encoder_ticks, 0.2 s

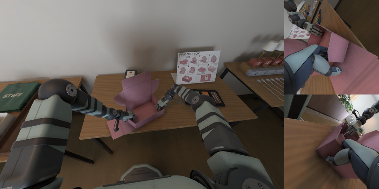R joints 82 20 30 36 -13 -73 -118, 545 -207 828, -3 7 -100, -38 92 8, 5, tips 13 32 103, 18 49 105, 4 50 105, -11 50 102. L joints 108 3 12 100 -21 10 -76, 477 50 838, 14 5 -99, -31 95 1, 44, tips 12 -11 104, 18 -67 105, 3 -67 105, -11 -68 102. Torso joints 788. Base. Camera 133 -10 1517, 64 -7 -76, -11 -99 0
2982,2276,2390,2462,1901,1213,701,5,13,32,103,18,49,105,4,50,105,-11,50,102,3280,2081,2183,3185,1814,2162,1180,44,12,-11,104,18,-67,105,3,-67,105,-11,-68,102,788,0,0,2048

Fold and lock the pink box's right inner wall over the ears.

2981,2276,2391,2460,1902,1213,701,0,14,43,99,17,41,102,4,47,103,-10,49,102,3268,2075,2163,3129,1796,2104,1138,44,13,-10,104,18,-67,105,3,-67,105,-11,-68,102,788,0,0,2048
